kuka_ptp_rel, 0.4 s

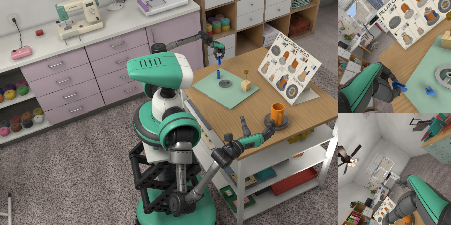R joints -14 42 79 137 -73 59 -99, 351 -362 455, 53 85 8, 85 -53 -4, 96, tips 15 -12 123, 21 106 124, 4 106 125, -13 107 122, -28 104 102. L joints 104 83 -96 73 96 -51 -10, 546 585 130, 0 1 -100, -100 -4 0, 7, tips 15 -30 124, 16 -59 126, 6 -45 63, -10 -42 56, -22 -42 51. Torso joints 202. Base. Camera -90 -1180 1369, 9 74 -67, 96 -24 -14

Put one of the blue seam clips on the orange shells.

R: PTP_REL {A1 -0.02, A2 0.05, A3 -0.03, A4 0.04, A5 -0.06, A6 -0.05, A7 0.07}
L: PTP_REL {A1 3.68, A2 -1.65, A3 4.70, A4 9.13, A5 -7.42, A6 -7.73, A7 11.32}
L: GRIP(0.0)
